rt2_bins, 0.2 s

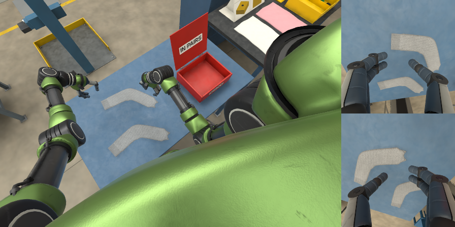R 529 -129 198, 8 6 -99, -80 -59 -10, 45, tips 0 -32 145, 12 30 147, -12 30 147. L 680 179 197, 0 -11 -99, 6 -99 11, 45, tips 0 31 145, 12 -31 147, -12 -31 147. Base. Camera 83 -26 993, 31 -16 -94, -47 -88 0

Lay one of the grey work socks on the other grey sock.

0 128 128 111 128 128 128 164 128 128 128 128 128 128 128 128 128 129 128 110 128 128 128 163 128 128 128 128 128 128 128 128 128 128 128 128
